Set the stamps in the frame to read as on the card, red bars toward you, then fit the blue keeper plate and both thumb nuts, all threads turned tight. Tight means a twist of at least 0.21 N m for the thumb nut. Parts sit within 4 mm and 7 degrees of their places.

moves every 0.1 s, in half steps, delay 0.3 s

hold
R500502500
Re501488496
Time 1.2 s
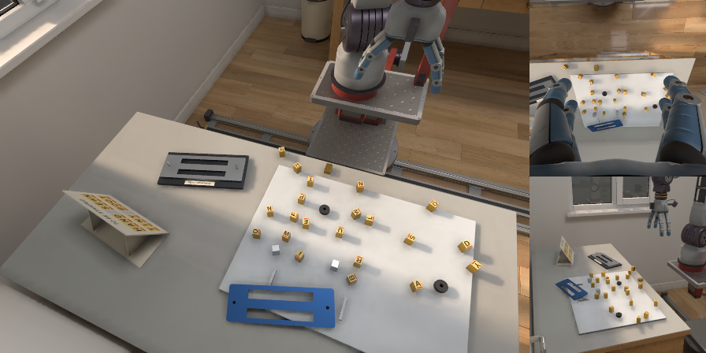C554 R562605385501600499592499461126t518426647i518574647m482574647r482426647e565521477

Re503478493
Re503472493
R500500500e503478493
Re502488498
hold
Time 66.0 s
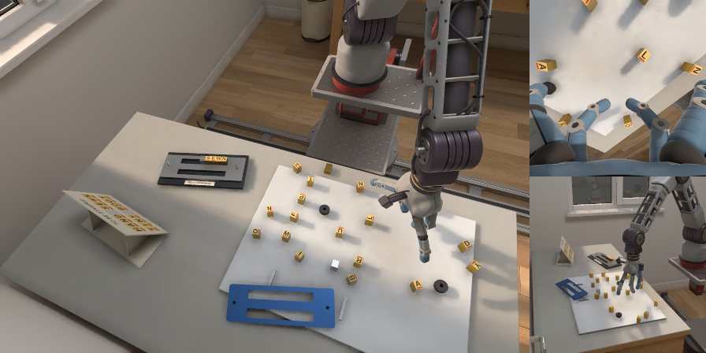C554 R575667332500600500466500594126t518402631i518604628m482520647r482480647e569539400

R592502456500492498500
R576514464500494498500
R555526474498494500500
R530530485
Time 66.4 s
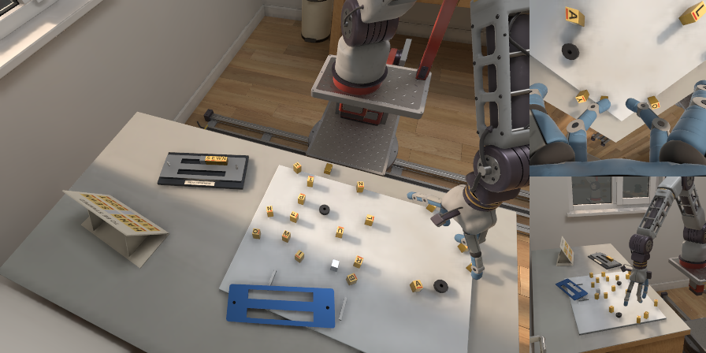C554 R593667324499600501460499592126t518402631i518604628m482520647r482480647e577544396

R510526497
R500516500500500498500
hold
hold
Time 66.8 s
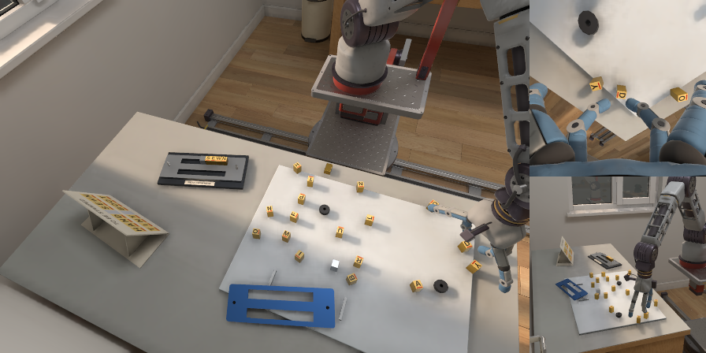C554 R603672320499600500457500590126t518402631i518604628m482520647r482480647e584551391

hold
hold
R497504505
R493512507
R493518507
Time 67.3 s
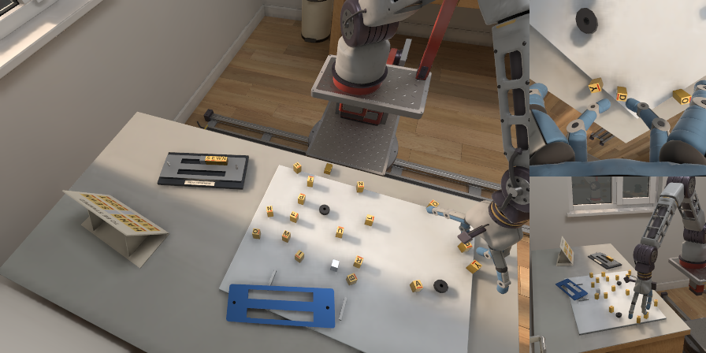C554 R603673320500600500457500590126t518402631i518604628m482520647r482480647e584551390

R497522505500502500500
R498518502
R500514500
hold
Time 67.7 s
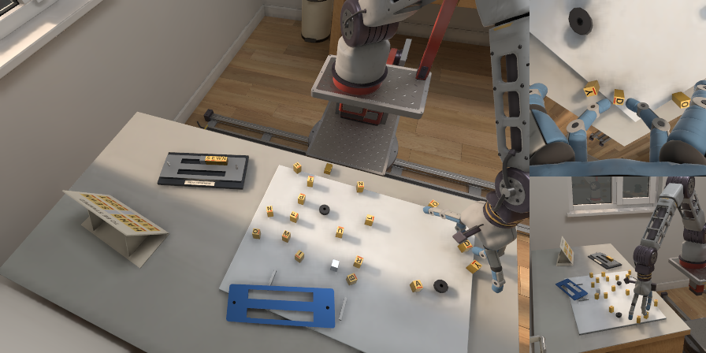C554 R602676321500600500457500590126t518402631i518604628m482520647r482480647e584551390

hold
R500500500
hold
Rm500492500r500508500
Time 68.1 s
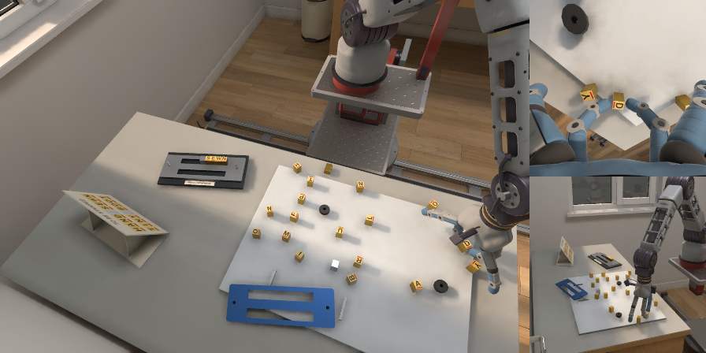C554 R601678321500600500458500591126t518402631i518604628m482520647r482480647e584553389

hold
Rm500491500r500509500
Rm500490499r500509499
Rm500490499r500509499
Rm500489498r500510499
Rr500511498
